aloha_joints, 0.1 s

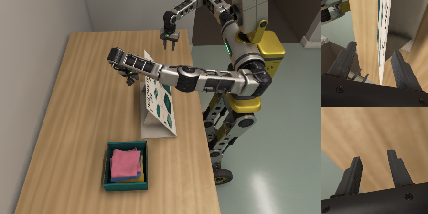R joints 69 81 -78 121 83 -85 -29, 345 -346 170, -1 0 -100, 93 -36 -1, 40. L joints 102 6 -101 35 135 -109 115, 510 59 331, -46 -29 -84, 89 -22 -41, 55. Torso joints 473. Base. Camera 484 865 1128, -4 -61 -79, -100 7 0
[1.772, 0.111, -1.771, 0.604, 2.355, -1.903, 2.001, 0.50, 1.211, 1.417, -1.354, 2.108, 1.457, -1.482, -0.509, 0.36, 0.473, 0.000, 0.000, 0.000]

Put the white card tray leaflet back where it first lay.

[1.808, 0.143, -1.830, 0.674, 2.392, -1.889, 1.961, 0.50, 1.213, 1.417, -1.353, 2.110, 1.459, -1.485, -0.508, 0.36, 0.472, 0.000, 0.000, 0.000]
